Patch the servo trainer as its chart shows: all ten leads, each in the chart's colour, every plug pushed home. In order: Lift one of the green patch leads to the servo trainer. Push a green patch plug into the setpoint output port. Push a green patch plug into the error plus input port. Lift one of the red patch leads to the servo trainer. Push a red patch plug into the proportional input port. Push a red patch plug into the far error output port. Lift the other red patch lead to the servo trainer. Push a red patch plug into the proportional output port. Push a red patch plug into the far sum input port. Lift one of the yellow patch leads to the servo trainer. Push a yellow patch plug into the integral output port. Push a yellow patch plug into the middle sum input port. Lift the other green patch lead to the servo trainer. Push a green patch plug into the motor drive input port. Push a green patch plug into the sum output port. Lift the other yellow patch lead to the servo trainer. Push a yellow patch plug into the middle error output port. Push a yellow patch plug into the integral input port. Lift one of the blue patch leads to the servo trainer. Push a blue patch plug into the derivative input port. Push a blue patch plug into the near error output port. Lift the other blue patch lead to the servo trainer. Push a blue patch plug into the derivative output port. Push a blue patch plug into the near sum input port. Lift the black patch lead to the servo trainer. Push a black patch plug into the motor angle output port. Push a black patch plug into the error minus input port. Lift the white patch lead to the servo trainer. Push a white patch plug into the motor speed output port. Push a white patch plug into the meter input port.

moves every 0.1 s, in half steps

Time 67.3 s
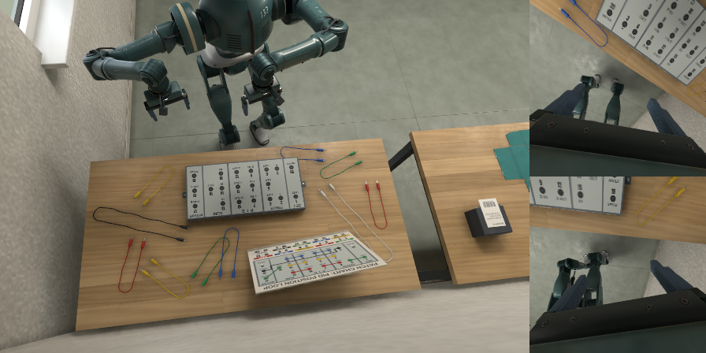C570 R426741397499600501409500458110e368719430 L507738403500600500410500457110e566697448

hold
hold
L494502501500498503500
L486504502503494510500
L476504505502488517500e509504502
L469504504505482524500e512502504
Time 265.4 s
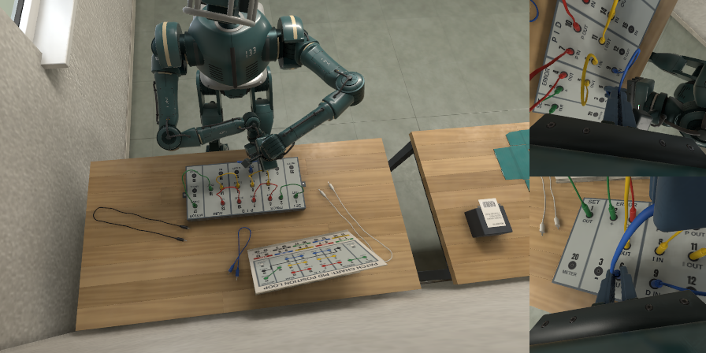C570 R515795366531579447414500450011e426749376 L506764362481596519471476593003e575699396

L495534494
L496522495
hold
hold
hold
R500512500
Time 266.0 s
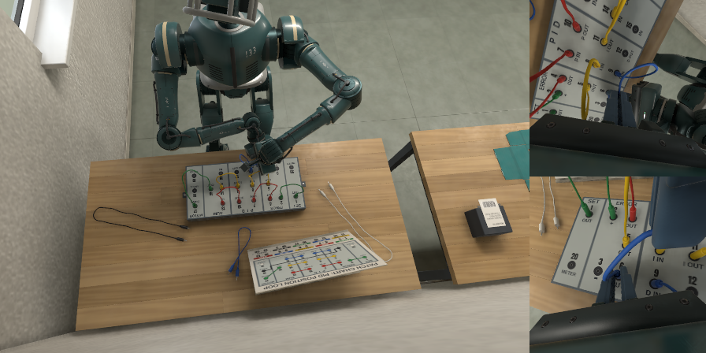C570 R515795366531579446414500450011e425749376 L505769360481596518470476593003e574702395

R500522500
R499526502
R499530502
R500528500
hold
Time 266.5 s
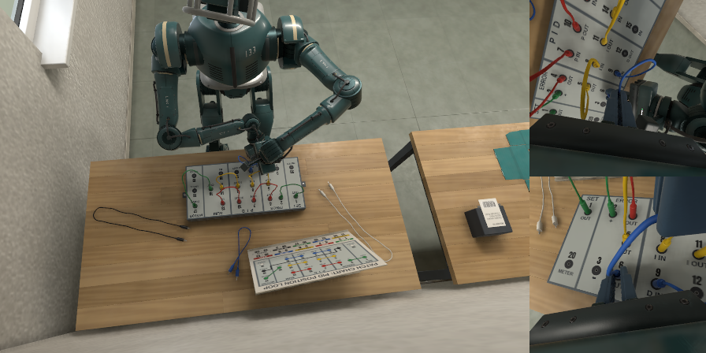C570 R515798366532578446414500450011e425751377 L505769361481596518470477593003e574701395

hold
R497512500
R497506500503500502519 L501500498500500500517
R499504502503500502500
hold
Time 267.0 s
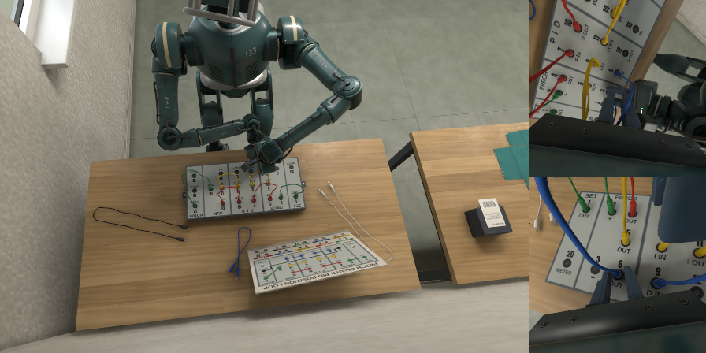C570 R515799366531579447414500450028e425751377 L505769360481596518470477593018e574702395

hold
R500496500 L500498500
R495486506 L502486497
R491474516500500500508 L508468493500500500494e501482506
R484456525 L513448490e503472510
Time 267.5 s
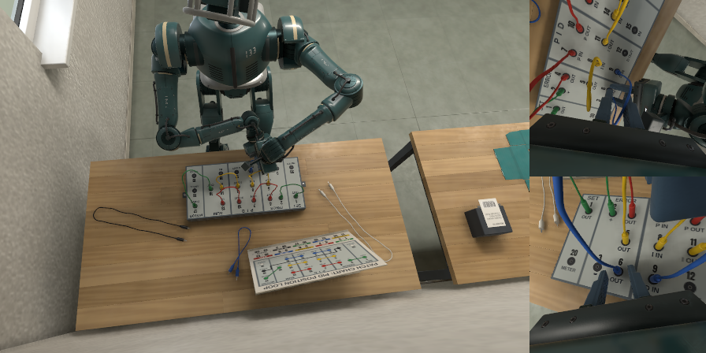C570 R513795368531579447414500449038e425750376 L506765360481596518470477593015e574700395

R481442528502500501500 L517436488500498500500e506472512
R485428524503502502500 L526440489494486498500e519472522
R490418517505504504500 L539454495488474493500e532468534
R494408511505504504500 L556470499480460493500e550468550
R498402503506504505500 L564480501475450494500e560472563
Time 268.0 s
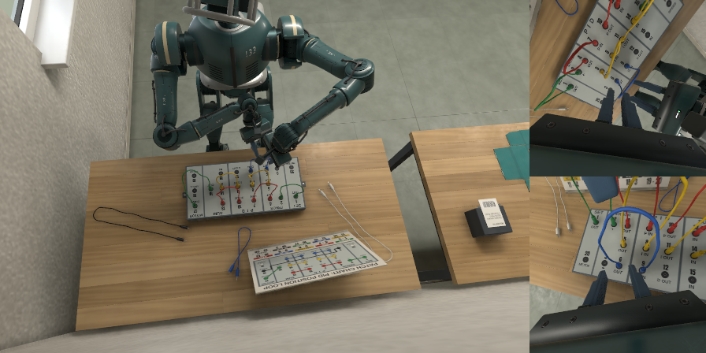C570 R510773373528581449413500451038e426742373 L517752358482598503449488585014e581692403

R500398500508504503500e521438486 L570484503472446497500e564480571
R498400499508504503500e515410484 L570484503472444501500e562488574
R497408490506504505500e507392488 L569482505474444505500e559496575
R502416481508504506500e502396494 L569482505472446507500e557504578
R502436477506504505500e497416500 L569482505472446511500
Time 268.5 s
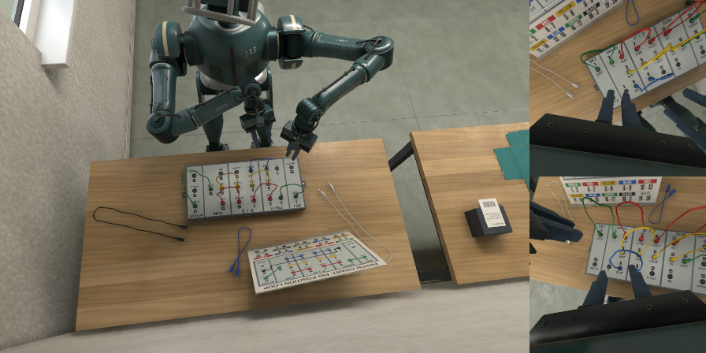C570 R510750372524585454411500454038e429718370 L534748359485595473416502554014e598689423

R503458480503504502500 L568482503472448514500
R500480487502502501500 L553484503478458513500
L539490502484472511500
R500500497 L520494500491486506500
hold
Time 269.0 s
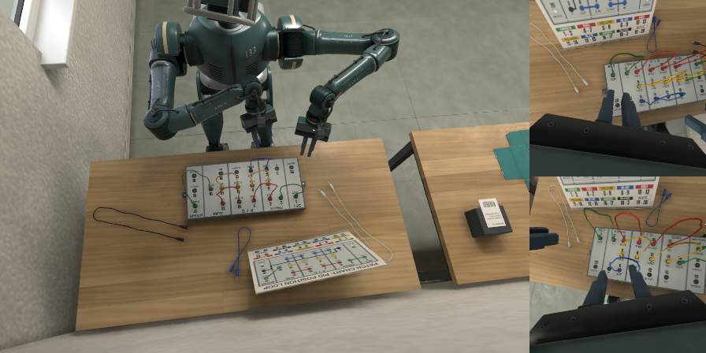C570 R510744369522587455410500456038e429712370 L546744360488586451403500524014e607696438

L500500500500498500500
hold
hold
hold
B501497500
B502492500
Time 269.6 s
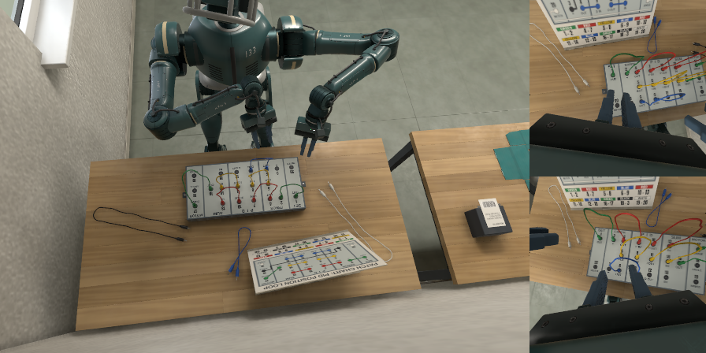C570 R510744368522586455410500456038e428712370 L546744360488587451403500523014e607696438

B504486500
B505481500
B507476500
B508472500
B509469500
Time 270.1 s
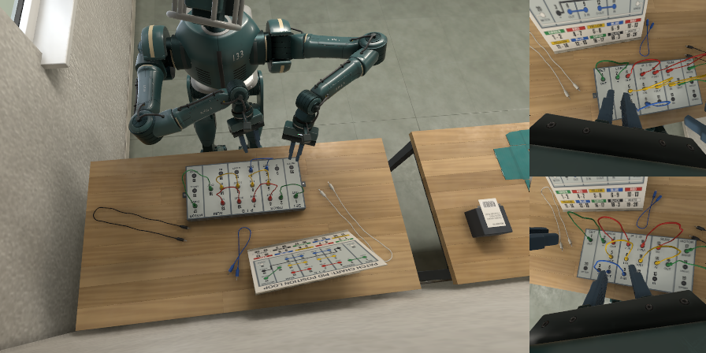C570 R500744364522586455410500456038e418712366 L536744355488587451403500523014e596696433

B510467500
B510465500
B510463500
B510463500
B510465499
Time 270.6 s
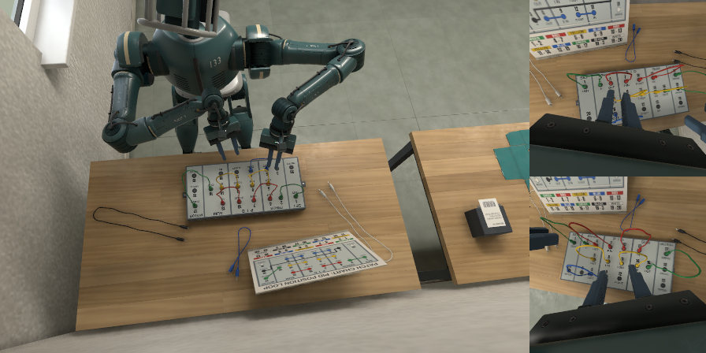C570 R481744357522586455410500456038e400712359 L517744348488587451403500523014e578696426

B510467499
B509469500
B508472500
B506477500
B505482500
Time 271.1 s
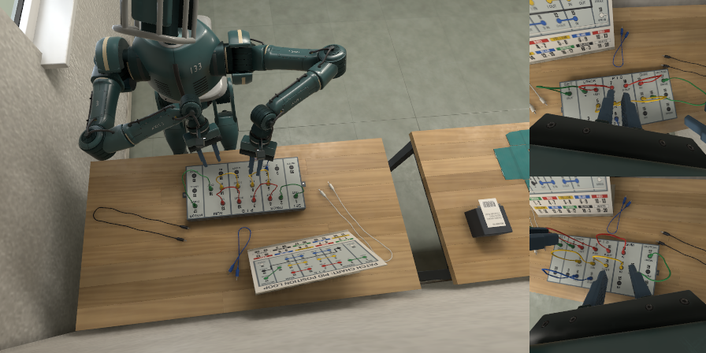C570 R465744350522586455410500456038e384712352 L501744341488587451403500523014e562696420

B504487500
B502492500
hold
hold
hold
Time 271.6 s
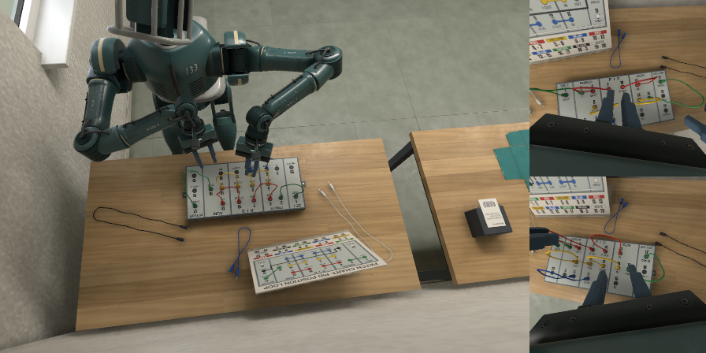C570 R462744349522586455410500456038e380712351 L498744340488587451403500523014e559696418

hold
hold
hold
hold
R501512516498494499500 L498504479503500500500
R502526534495488496500 L499508454508500499500
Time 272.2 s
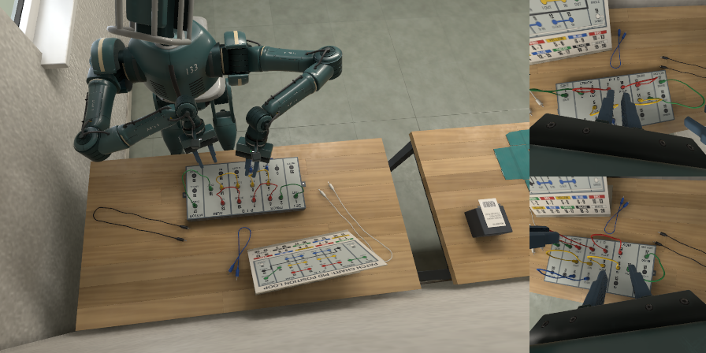C570 R463745351523586455411500454038e380713351 L498744339488587452403500523014e558695417

R502544554493482492500 L498512426514498498500
R504554568490478490500 L500510407518498496500
R505556576487476490500 L500508397518498496500e438478410
R505554576487476490500 L500506394516498495500e430488410
R505546564490480493500 L499510399516498495500e426502412
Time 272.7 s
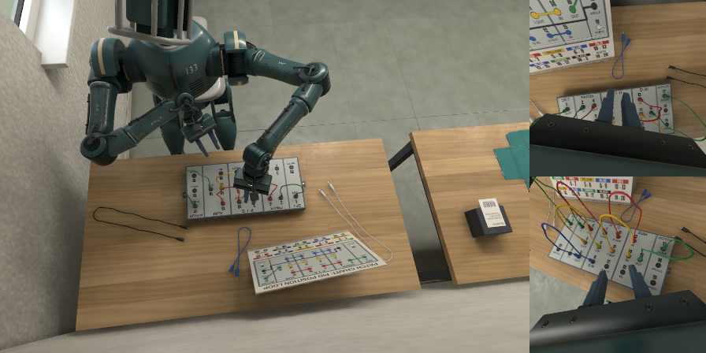C570 R464759368539579452422501438038e382721351 L498747314492594466402499521014e544690395

R502532544494486495500 L499520409517498498500e426514416
R502518524497492498500 L500542427517498498500
L501564453516498495500
L501588478516498495500
L502604494516498495500
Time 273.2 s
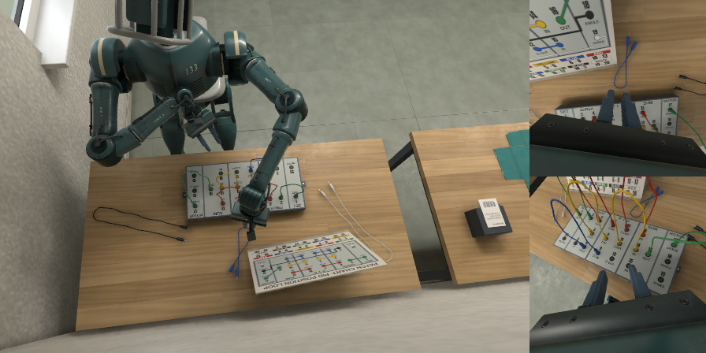C570 R464763375544577453426500433038e384723351 L498760298495598482402499520014e528699377

L502612501516498495500e470556467
L500610503516498495500e464556468
L500606503515498496500e462556471
L502600501512498497500
L502592501510500497500
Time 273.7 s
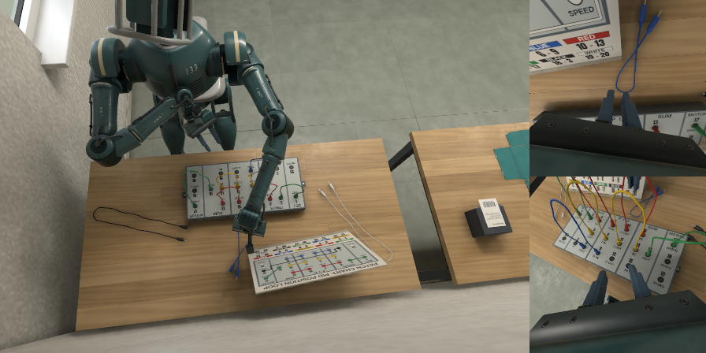C570 R464763375543577453426500433038e384723351 L499790298499600497402500518014e518714369

L500580500506500499500
L500560500
L500540500
L500520500
hold
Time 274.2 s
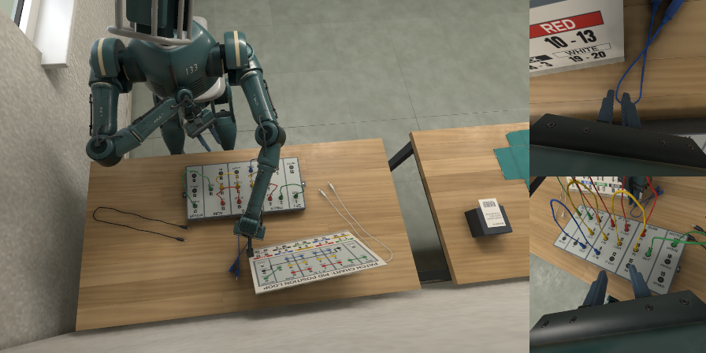C570 R464763375543577453426500433038e384723351 L499804298500600500402500518014e514725367

hold
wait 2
L500500500
L498504499500498500500
L500510497
L498512499500496500500
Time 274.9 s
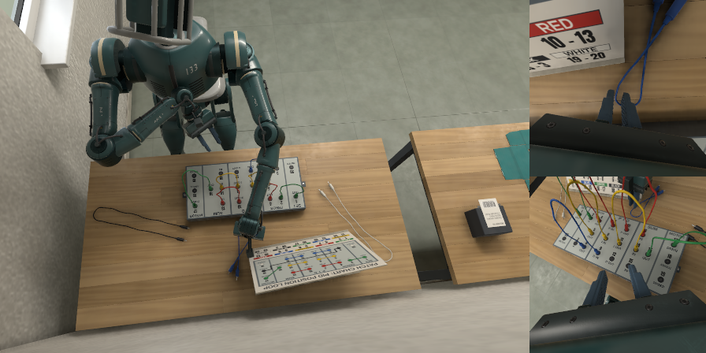C570 R464763374543577453426500433038e384723351 L499805298500600500401500517014e513725367

L500510500
L500510500499496502500
L501512498
L501512498500498500500
L500510500
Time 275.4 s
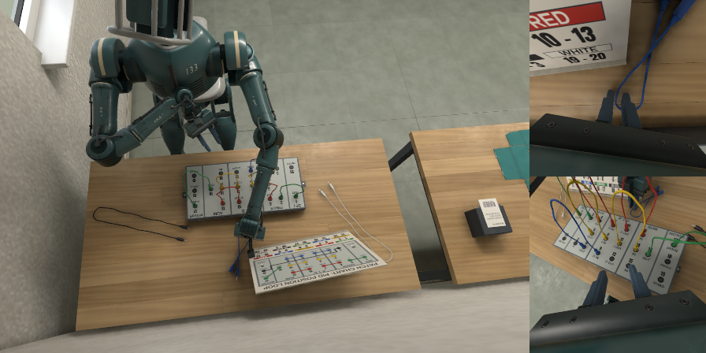C570 R464763374543577453426500433038e384723351 L499808298499600499401499514014e513728367

L500508500
L500508500
L498510499
L500510500
L500510500
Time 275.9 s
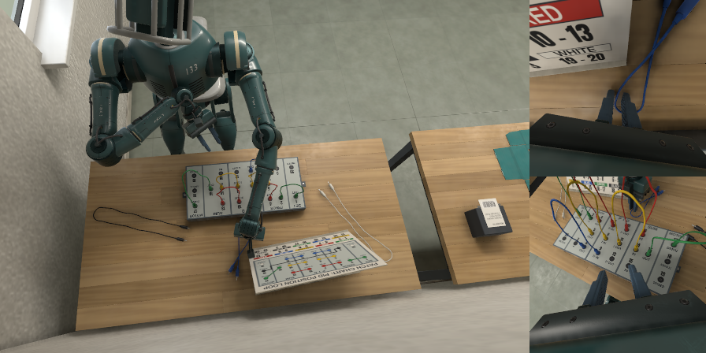C570 R464763375543577453426500433038e384723351 L499810298499600499401500514014e512729367

L500500500
hold
hold
hold
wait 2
L500500500500500500492
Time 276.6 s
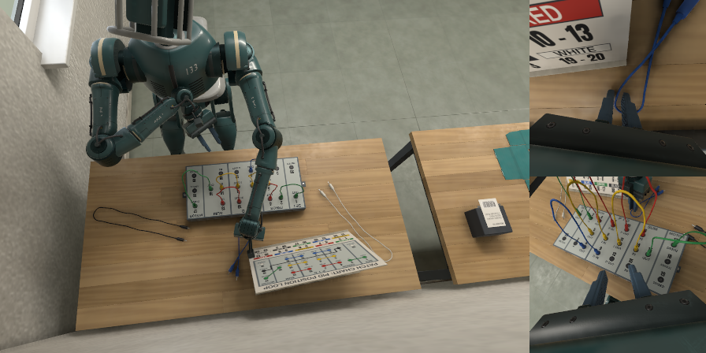C570 R464763375543577453426500433038e384723351 L499810298500600499401500514014e512729367

hold
hold
L500500500500500500497
hold
L500500500500500500504
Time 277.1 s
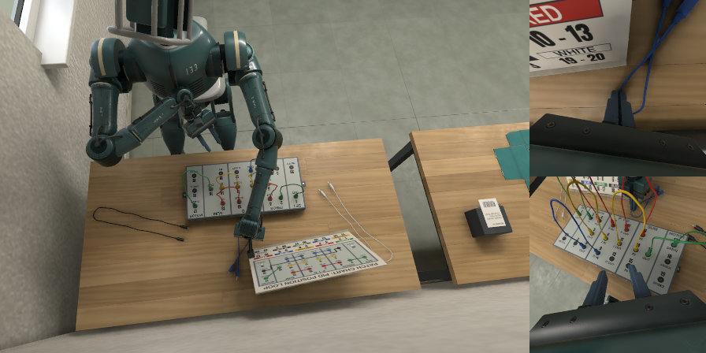C570 R464763375543577453426500433038e384723351 L499810298499600499401500514002e512729367

hold
hold
hold
hold
L500492500500502500500
L500480500
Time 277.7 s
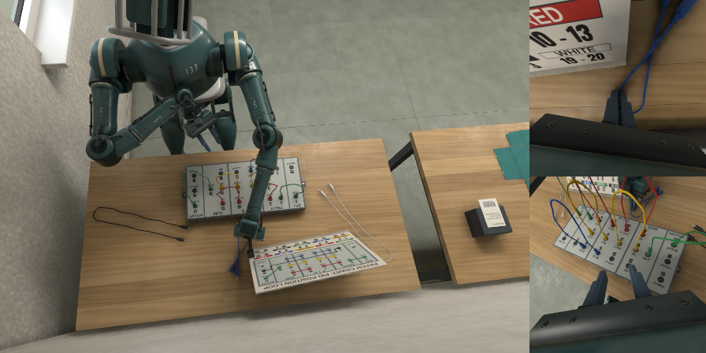C570 R464763374543577453426500433038e384723351 L499809298500600499401500515003e512729367

L497468500502504501500
L497460500502508501500
L499450502502510501500
L498438503503510502500
L496426502503512502500
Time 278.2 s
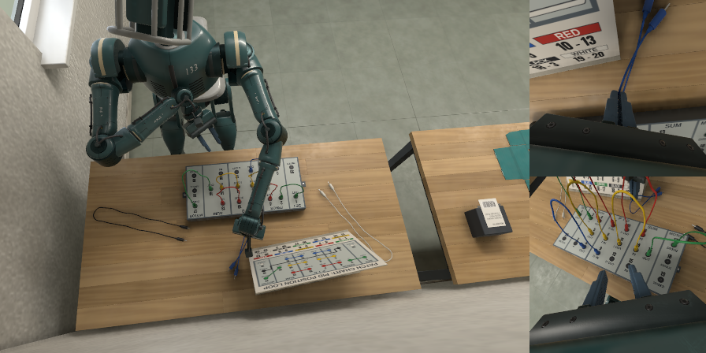C570 R464763375543577453426500433038e384723351 L498797298498600501402498521003e515722368

L496418502503514502500e508450506
L496406502502516504500
L494396501502516504500
L495394504505518504500
L495394504505518504500
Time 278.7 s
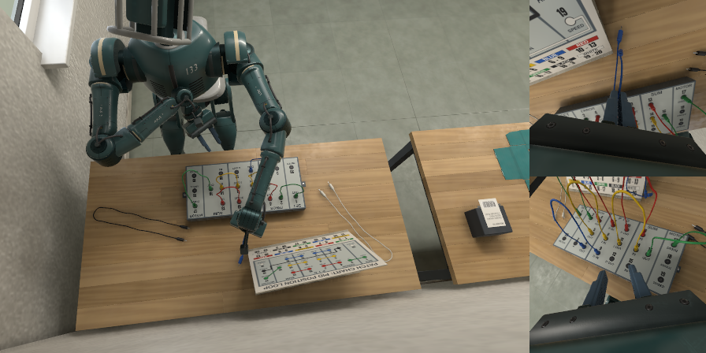C570 R464763374543577453426500433038e384723351 L496769299495600504407494537003e517709369

L494394505504518505500
L494394505502518504500e484452505
L494394508502518504500e477452500
L493396510504516505500e472458501
L493396512504516505500
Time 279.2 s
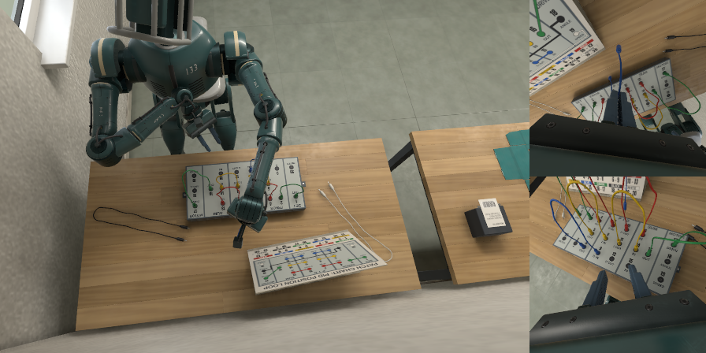C570 R464763374543577453426500433038e384723351 L495740301491599507415489551003e513697370

L492402517502518504500
L492412527502518504500
L492422537502518504500
L492432547502518504500
L492440557504518505500e537462533
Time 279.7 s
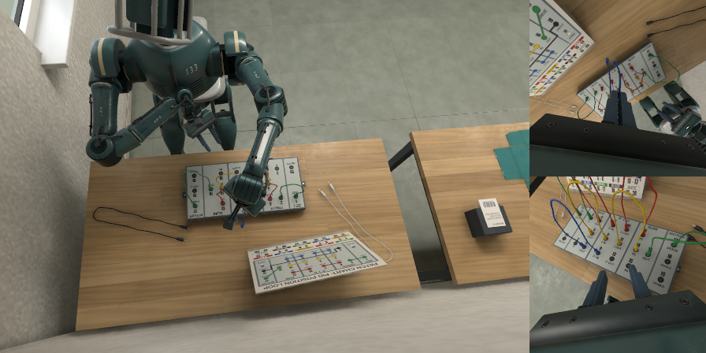C570 R464763374543577453426500433038e384723351 L492719311489599510426485565003e512688374

L492452567504516505500e550466540
L489462574502516507500e559474545
L489472584502518507500e567484548
L487482590502518507500e567490551
L484498594502518507500e564500548
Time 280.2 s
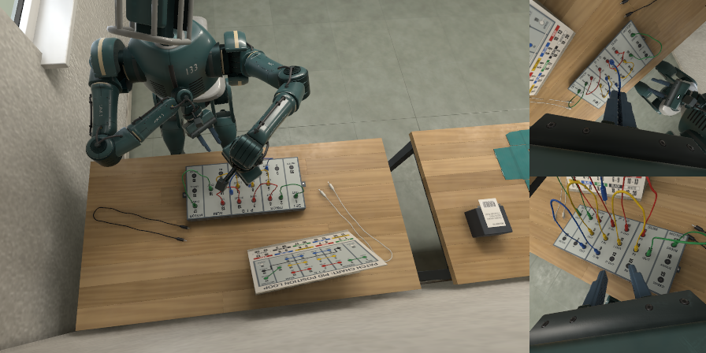C570 R464763375543577453426500433038e383723351 L489711332486598513438481576003e528681386

L482514590502516507500e559508545
L479528584502516507500e553514540
L477534578502518507500
L477538568502516507500
R503502500 L478538556501514506500
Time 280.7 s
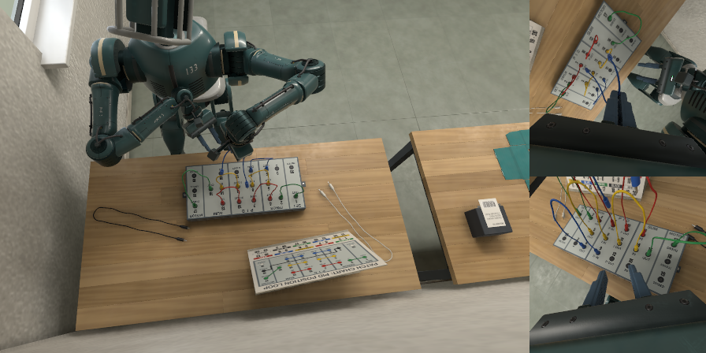C570 R464763375543577453426500433038e384724351 L484718353483597516451477584003e541685396

R520510497 L479540544501512506500
R539522492 L481540536501510506500
R552536484 L483538522502510504500
R557544481 L484536515502508504500e504510498
R544538481 L487530510500506503500e503506500
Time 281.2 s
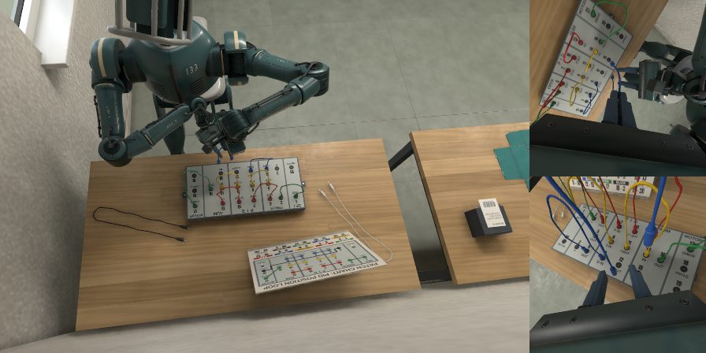C570 R476771371543577453426500433038e390727353 L479729360481596519460475588003e545689397

R526528485 L492522507e503506500
R512514491 L496512502e501504498
hold
L500500500502502501500
hold
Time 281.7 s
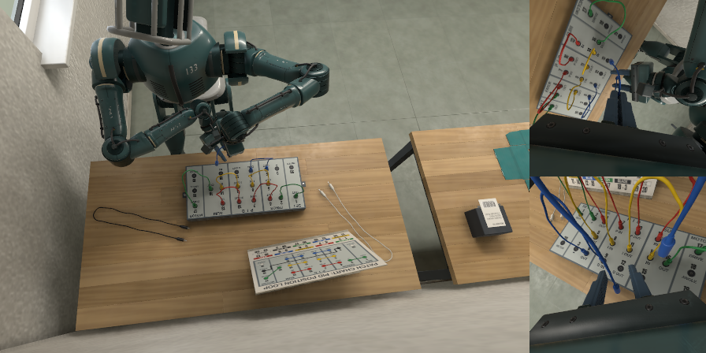C570 R478774369543577453426500433038e392729353 L478731361481596519462475589003e546690397

R500502500 L500500500500500500500
hold
R500500500
hold
hold
